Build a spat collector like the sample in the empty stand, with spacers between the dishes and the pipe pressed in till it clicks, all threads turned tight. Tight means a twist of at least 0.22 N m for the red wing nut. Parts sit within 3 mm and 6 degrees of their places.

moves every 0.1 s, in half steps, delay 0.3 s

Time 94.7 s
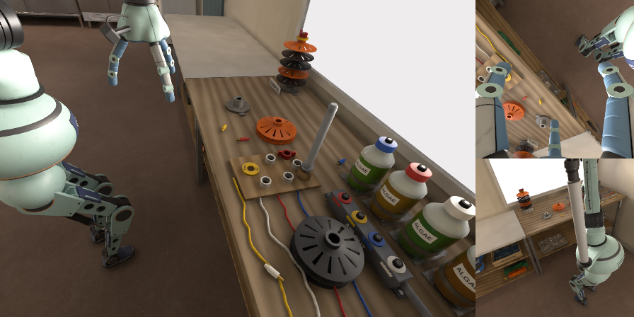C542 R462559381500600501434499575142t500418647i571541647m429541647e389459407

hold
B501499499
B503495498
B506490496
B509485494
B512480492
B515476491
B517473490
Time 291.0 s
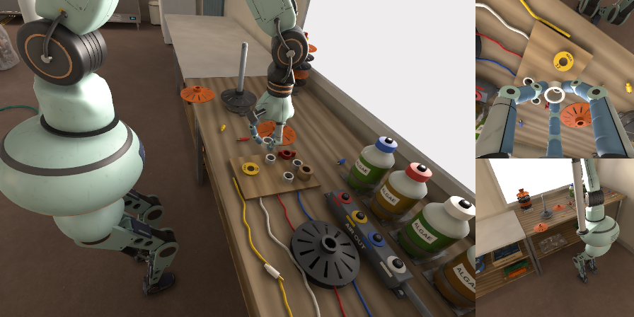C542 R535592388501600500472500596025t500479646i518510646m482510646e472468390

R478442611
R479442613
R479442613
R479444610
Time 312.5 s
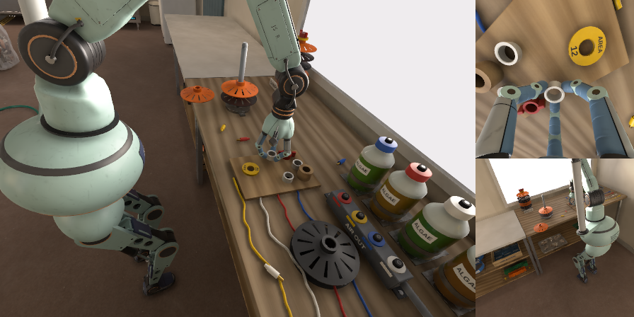C542 R545614395500600500433500574025t500479646i518510646m482511646e490484393

R473420585501508502500
R471424591501512502500
R472426593501516502500
R471428596500518500500
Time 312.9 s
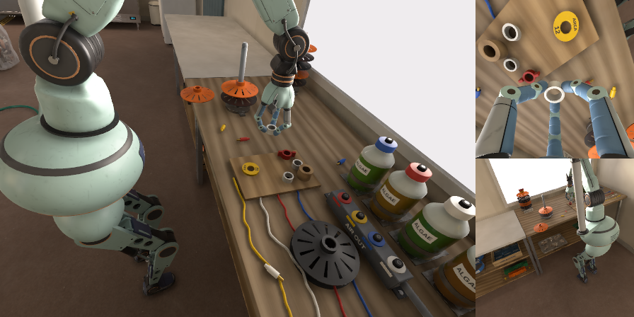C542 R540595409500600500435500576025t500479646i518510646m482511646e478474397

R470430594500520500500
R470428594501522502500
R472428593501522502500
R472428593503520500500
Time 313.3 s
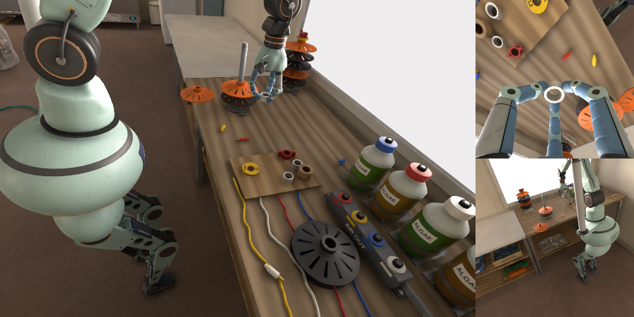C542 R534579429501600499446501584025t500479646i518510646m482511646e467468403

R471432596503520500500
R470434597501520502500
R468444601501516502500
R467456604501514502500
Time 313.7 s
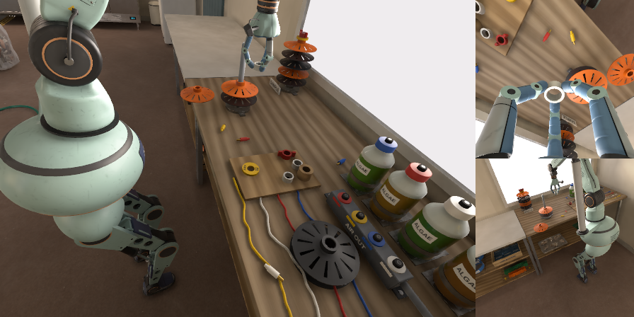C542 R527563450501600500461500592025t500479646i518510646m482511646e461466407

R468478598501510502500
R473500585503506500500
R481514559
R491520532
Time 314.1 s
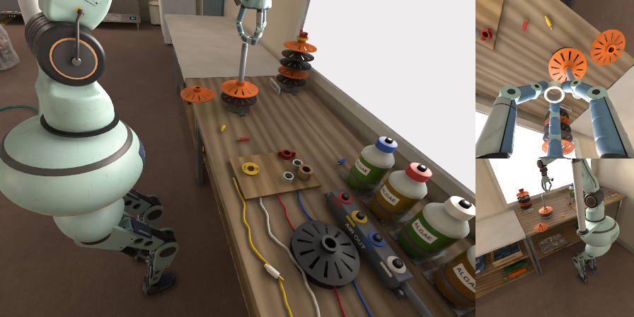C542 R520553472500600499471501596025t500479646i518510646m482511646e460469415

R497514512
R500504503500500500500
hold
hold
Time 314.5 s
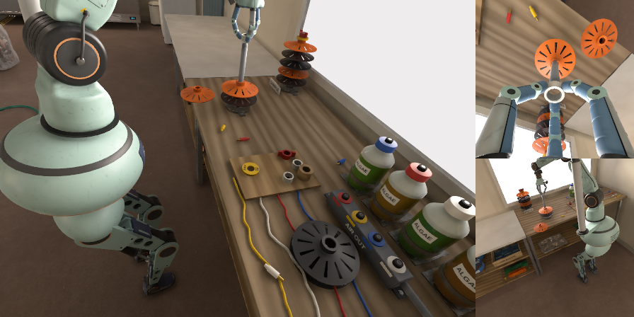C542 R518556481500600500472500596025t500479646i518510646m482511646e461471420

R500510500t500510495i488493494m513493494
R500518500t500509496i490494495m511495495
R500522500t500508497i492495496m510495496
R500526500t500507498i492495497m509496497
R498536501t500506498i493496497m508496497
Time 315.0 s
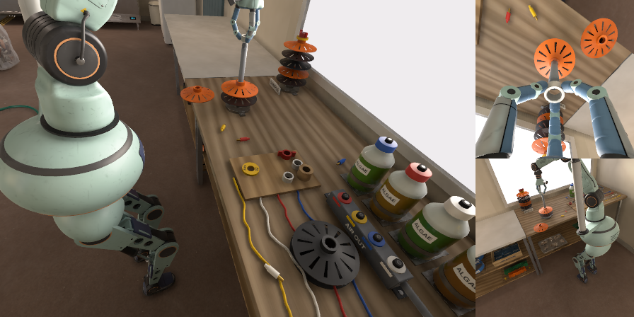C542 R518558481500600500472500596025t500479646i518510646m482511646e461472420

R500546503m507496497
R500558500i493497497
R500564500i493497498m506497498
R498558501t500506498
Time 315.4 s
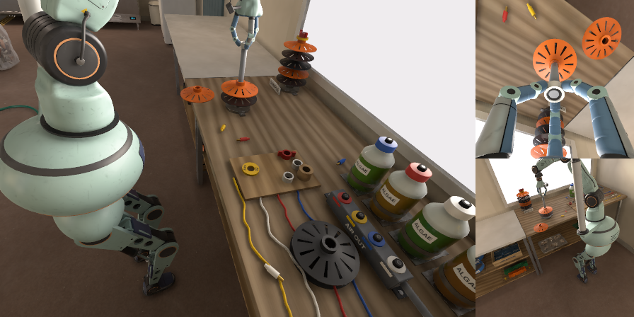C542 R518564481500600500472500596026t500478647i519510646m482511646e463473422

R500546500503500500500i494497498
R500532500512500503500
R502516499522500506500
R501508494529500509500
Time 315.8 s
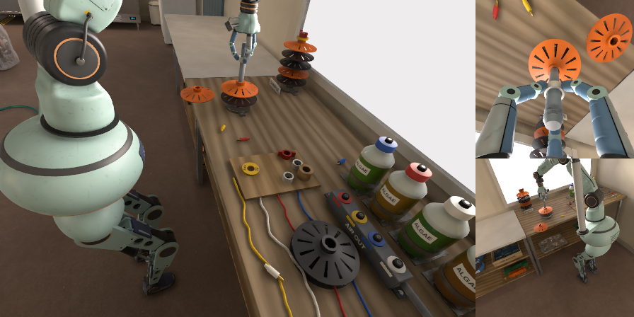C542 R518577481500600500472500596027t500478647i518510646m482511646e466477424

R501506494533500511500
R501502494536500511500m506497497
R501504494536500511500t500505498
R501504494536500511500
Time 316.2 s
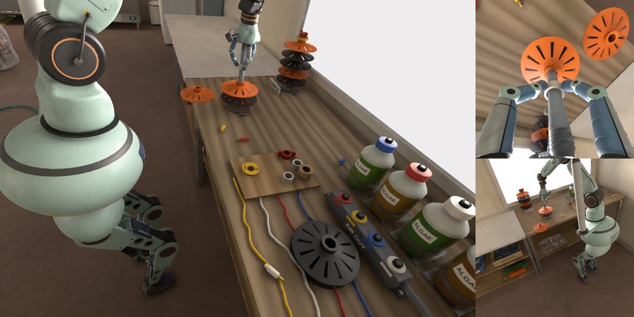C542 R518581481495598517473482594027t500478647i518510646m482511647e467474419

R502506493533500511500
R502516496522500506500
R500530500
R500540503
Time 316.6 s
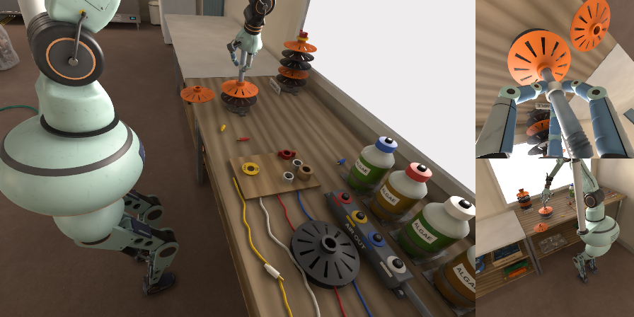C542 R518581480487590543475456586027t500479646i519512647m481512647e470473413

R498544501t500502500m507494497
R498542501
R498534501i495496498m505495498
Rt500501499i498499499m502499499
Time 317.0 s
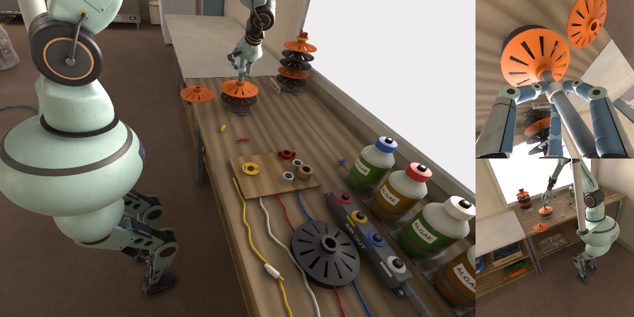C542 R518587480486586548476450583028t500480645i519512647m481513647e473476415

R498504501t500499500i501501500m499501500
Rt500496500i503501500m497501500
Rt500494501i505502500m496502500
Rt500484501i512506499m488505499
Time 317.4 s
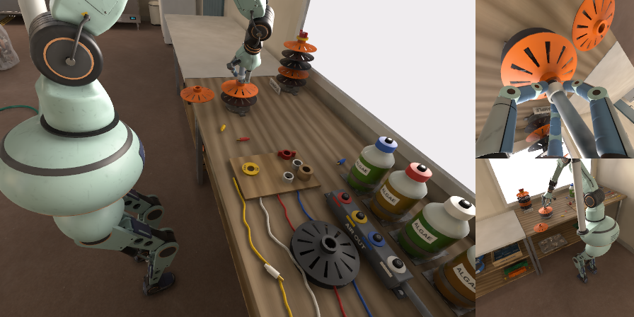C542 R518592480486586548476450583029t500480645i519513647m480514647e475478416

Rt500481501i510505499m490504499
Rt500479502i507503500
R500500500t500494501i503500500m498501500
R500498500t500502501
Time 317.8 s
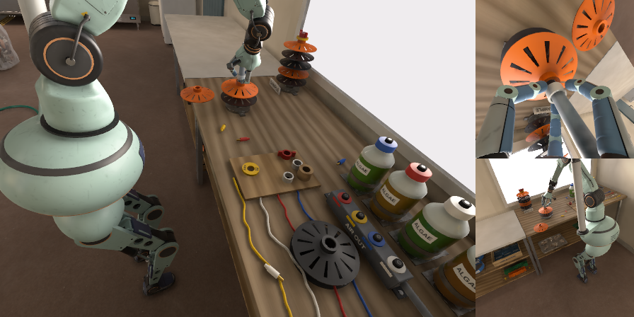C542 R518592480486586548476450583044t500473645i527517647m473517647e475478416

R502488496t500505500
R503472488
R512462459t500502500
R523460426
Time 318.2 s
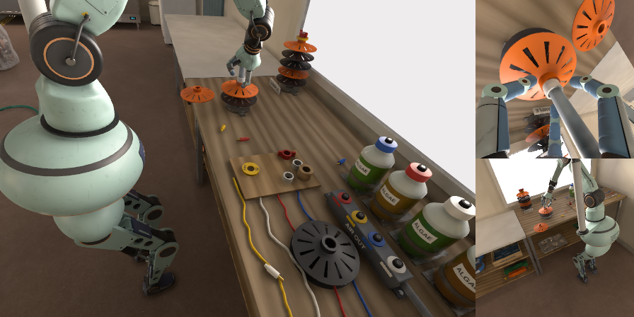C542 R518592480486586548476450583058t500462647i531518647m469518646e474478415

R532466399
R536476384
R540488379497500500500
R541500377
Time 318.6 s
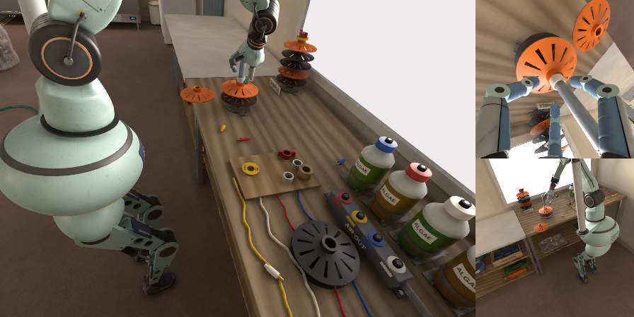C542 R522584468486586549476450583056t500464647i531518647m469518646e472473407

R543510376493498500500
R543518376489498498500
R541520377488500497500
R540520379485500496500
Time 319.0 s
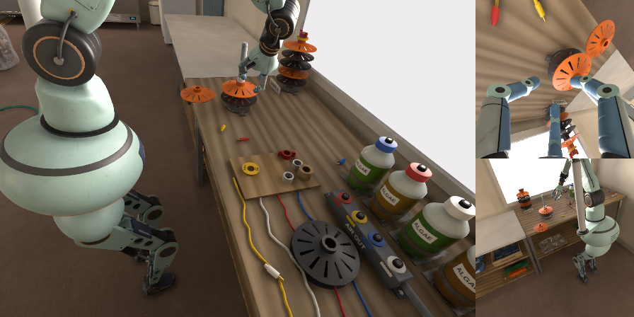C542 R530582441487587548476450583056t500464647i531518647m469518646e475472397

R541520377484500495500
R542520379481500494500
R542520379478500494500
R544520381478500494500
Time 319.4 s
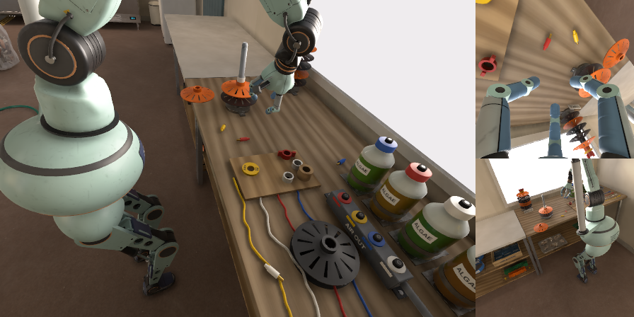C542 R539586414488591540474459587056t500464647i531518647m469518646e480474388

R542518379480500493500
R542520379480500493500
R542520379478500494500
R544520381480500493500
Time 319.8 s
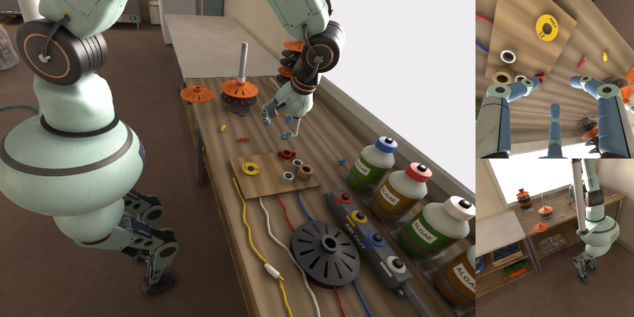C542 R548590387492596526473473592056t500464647i531518647m469518646e485479380

R542520379481500494500
R542520379482500496500
R542520379484500495500
R542522379486500495500
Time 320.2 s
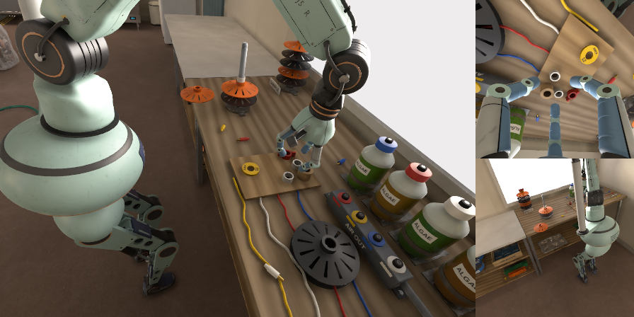C542 R557594360496599512472487595056t500464647i531518647m469518646e491485370

R540526386489500496500
R537532398
R527532428496500498500
R516532461
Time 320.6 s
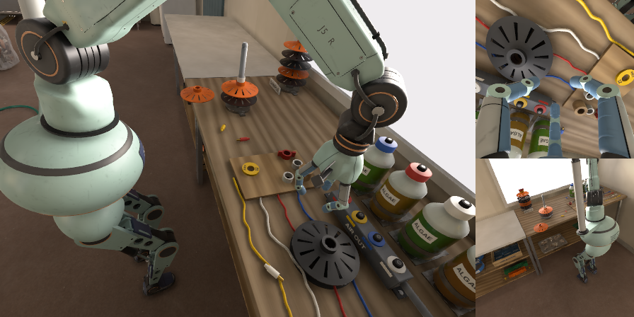C542 R566599333499600503472497596056t500464647i531518647m469518646e497497359

R508522484
hold
hold
R503510500
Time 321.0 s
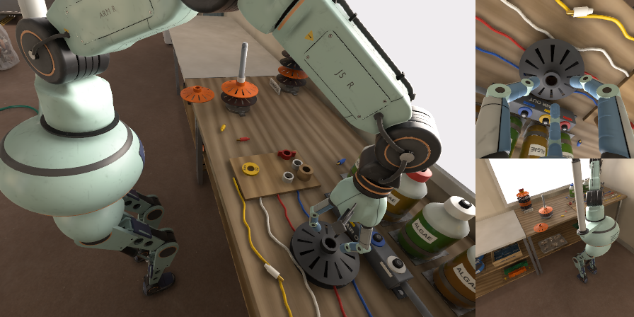C542 R570605319499600501472499596056t500464647i531518647m469518646e501506353

R503522500
R502530499
R500534500
R500530500
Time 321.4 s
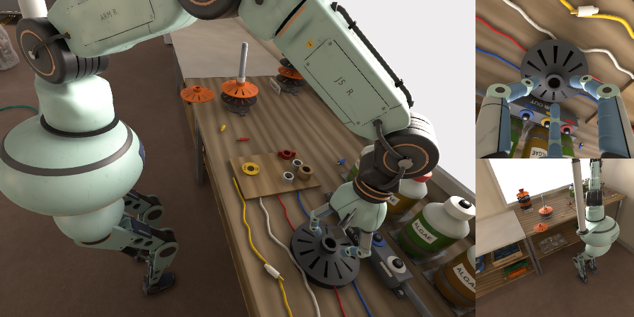C542 R571607319500600500472500596056t500464647i531518647m469518646e501507352

R500522500
R500512500
hold
hold
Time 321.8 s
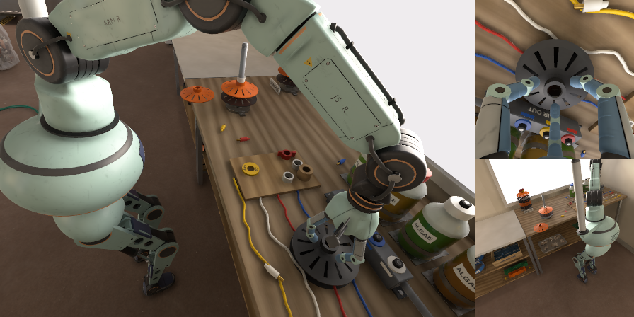C542 R571614319500600500472500596056t500464647i531518647m469518646e503511352

R500500500t500512500i489494500m510494500
hold
Rt500512500i489494500m510494500
Rt500501499i498499499m501499499
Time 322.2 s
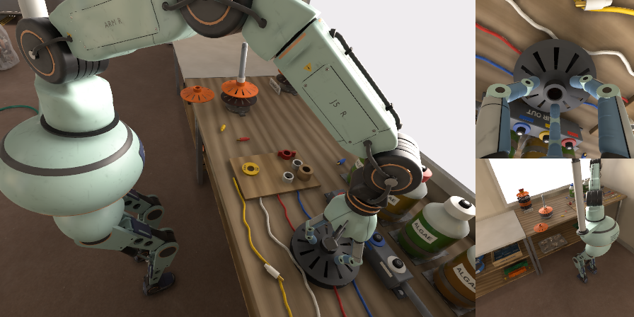C542 R571615319500600500472500596051t500467647i530517647m471518647e503511352

Rt500505497i493496496m506496497
Rt500510495i488493493m512493494
Rt500513495i485491493m515491493
Ri487492494
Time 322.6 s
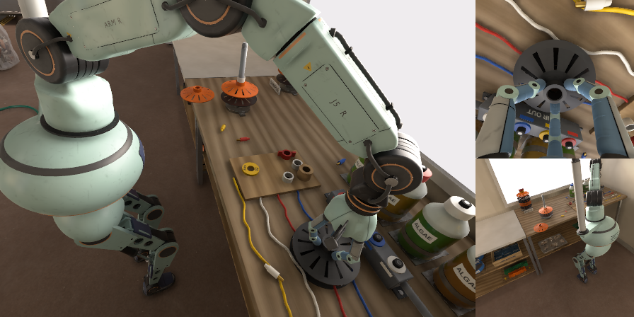C542 R571615319500600500472500596035t500474646i522513646m478513646e503511352

hold
hold
R500482500
R500462503
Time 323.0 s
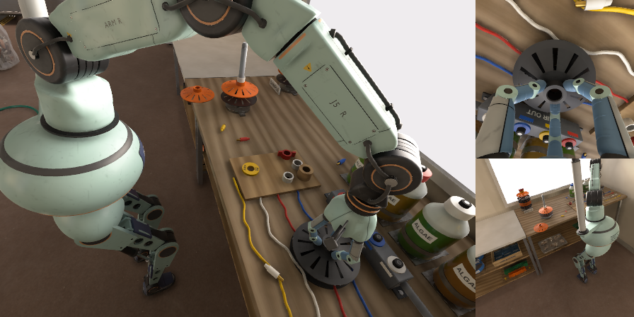C542 R571615319500600500472500596033t500476646i521512645m479513646e503511352

R497438512
R491422529
R481424561
R471436591
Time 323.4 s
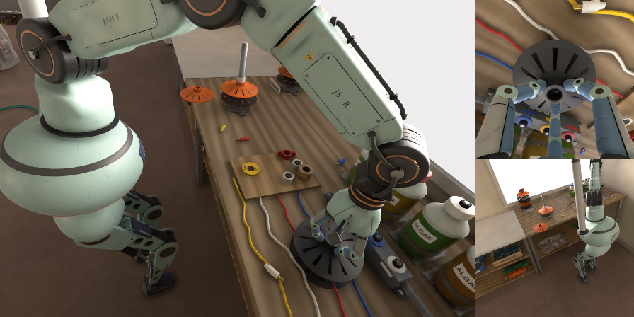C542 R571607320500600500472500596033t500476646i521512645m479513646e501506353

R464446606
R462454610
R462460610
R463460612m513490493
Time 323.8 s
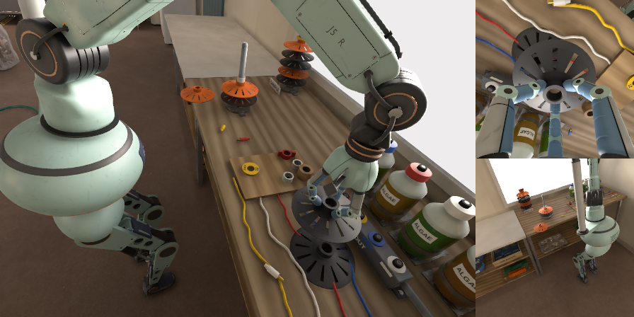C542 R565592338500600500472500596032t500476646i521512645m479513646e493489365

R464458613
R463458615
R463460612
R465460611
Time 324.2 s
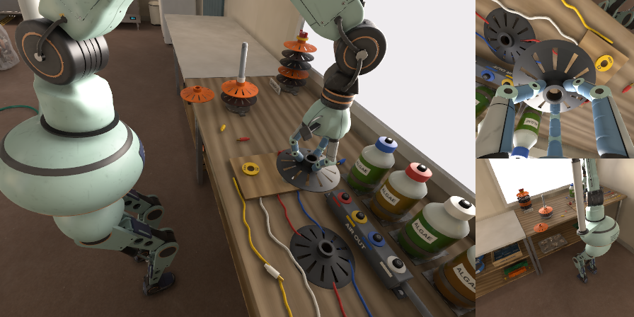C542 R557583362500600499472501596032t500476646i521512645m479513645e484477378

R464458613
R463458612
R463460612
R464460613
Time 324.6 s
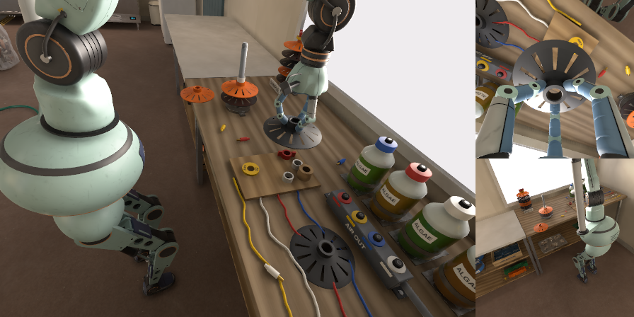C542 R549574387500600499472501596032t500476646i521512645m479513645e473469388

R462460613
R462460613
R463460612503500500500
R464458613
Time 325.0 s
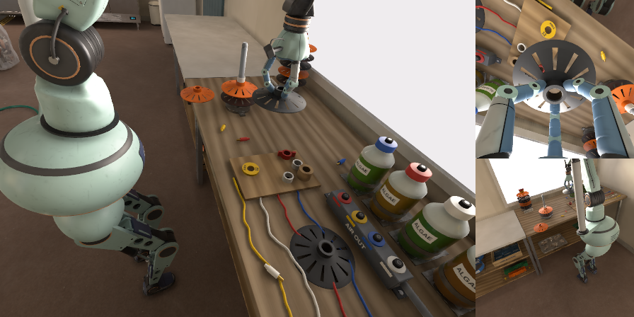C542 R540565412500600499472501596032t500476646i521512645m479513645e465465395

R464460613
R463462612
R463464615
R463470615
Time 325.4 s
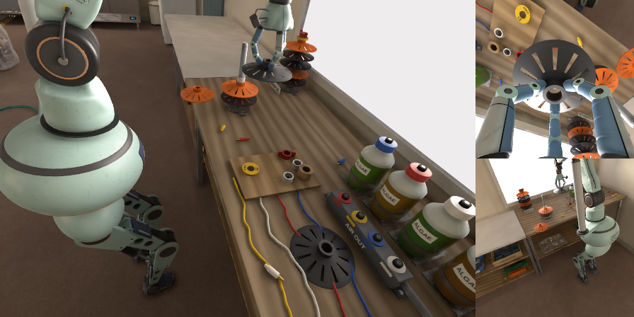C542 R532556437500600500472500596032t500476646i521512645m479513645e460464401

R461482616
R463492615
R466504605
R470512587
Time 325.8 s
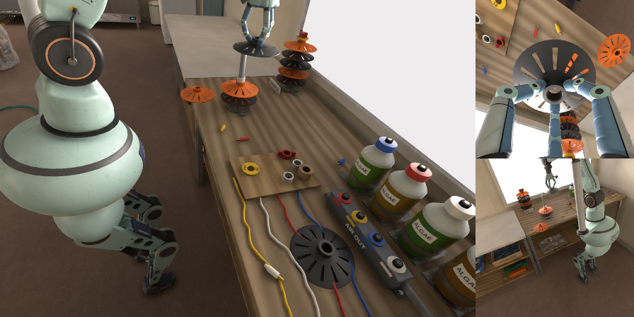C542 R524550462500600499472501596032t500476646i521512645m479513645e459466410

R482522553
R493528520
R500520503
hold
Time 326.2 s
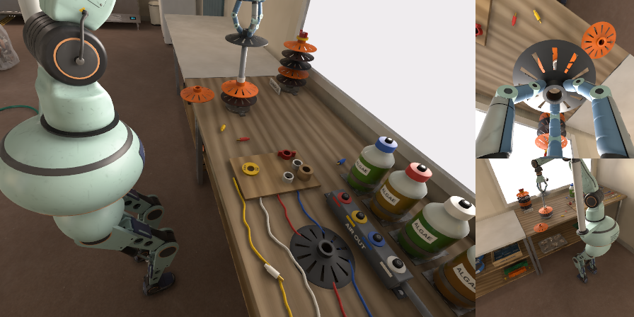C542 R518552481500600499472501596032t500476646i521512645m479513645e461471419

hold
hold
R499508498t500509496i490495496m510491495
R499518498t500507497i493496497m508492496
R502524499t500506498i494497498m506493497
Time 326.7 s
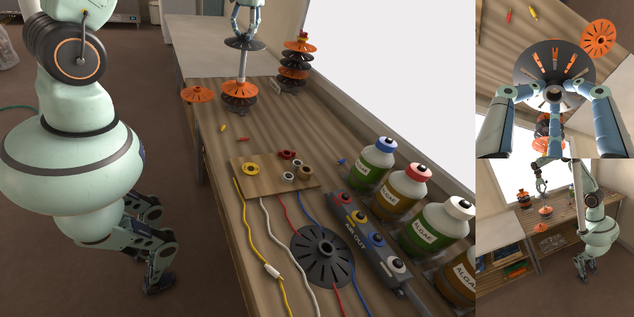C542 R518555481500600500472500596032t500476646i521512645m479513645e461471420

R502526499t500505498i497498499m504496498
R500538500t500503499i499500500m502497499
R500550500m502498499
R500562500
